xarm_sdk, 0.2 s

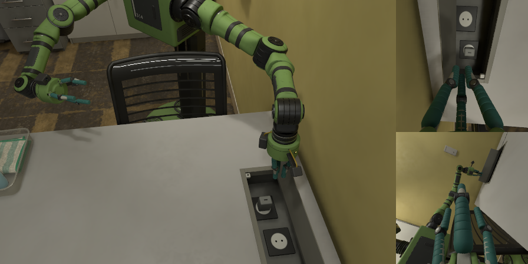R 538 118 974, -32 94 15, 72 34 -61, 60. L 319 719 838, 8 15 -99, 97 -26 4, 14. Camera 812 835 1578, -48 -42 -77, -63 77 -3
right.set_servo_cartesian([537.7, 118.3, 974.1, -76.4, -51.5, 8.4])
right.set_gripper_position(498)
left.set_servo_cartesian([319.4, 718.7, 838.5, 177.7, -9.5, 75.4])
left.set_gripper_position(119)

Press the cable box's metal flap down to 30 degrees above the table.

right.set_servo_cartesian([537.8, 118.4, 974.1, -76.5, -51.5, 8.4])
left.set_servo_cartesian([282.2, 747.6, 854.8, 182.0, -13.9, 75.5])
